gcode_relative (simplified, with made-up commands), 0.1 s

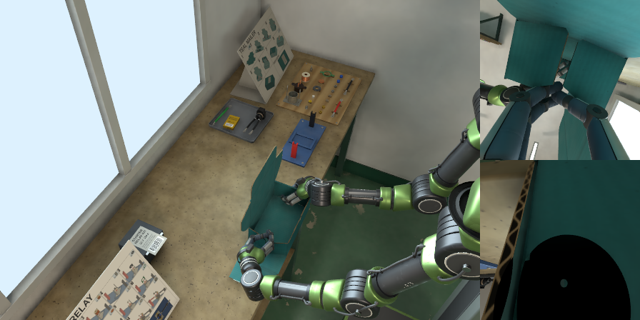R 609 -168 827, 63 4 -77, -5 100 1, 12, tips 0 -17 145, 12 13 146, -12 13 146. L 586 63 881, -2 -98 -20, 97 3 -22, 0, tips 0 -4 140, 12 -5 144, -12 -5 144. Base. Camera 249 864 2243, 32 -58 -75, -88 -48 0

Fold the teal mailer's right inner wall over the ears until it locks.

T1 G91 G1 X1.3 Y-0.6 Z-1.4 A0.4 B-1.8 C0.0 S21.0
T2 G91 G1 X-0.4 Y0.0 Z0.2
